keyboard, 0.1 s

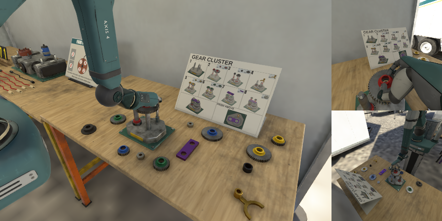R -81 377 642, -13 73 67, 98 0 20, 15, tips 17 26 108, 18 67 108, 6 45 62. Base. Camera 529, -1 53 85, 100 2 0

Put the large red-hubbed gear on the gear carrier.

> f10 x14
